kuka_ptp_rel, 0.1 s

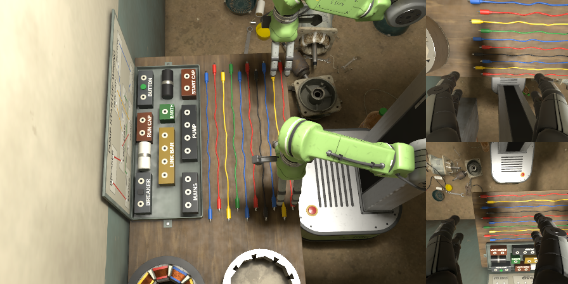R joints -6 -59 95 82 106 164 22, 352 -168 218, 0 0 -100, 0 100 0, 126, tips 18 -74 147, 18 74 147, -18 74 147, -18 -74 147. L joints -7 -54 84 83 119 149 -144, 353 163 167, 0 0 -100, 0 -100 0, 126, tips 18 74 147, 18 -74 147, -18 -74 147, -18 74 147. Torso joints 793. Base. Camera 522 465 1274, 1 -33 -94, -100 3 -2

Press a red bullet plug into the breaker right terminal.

R: PTP_REL {A1 0.02, A2 0.10, A3 0.00, A4 -0.13, A5 0.01, A6 -0.01, A7 -0.01}
L: PTP_REL {A1 0.00, A2 0.09, A3 0.00, A4 -0.11, A5 -0.01, A6 0.01, A7 0.00}
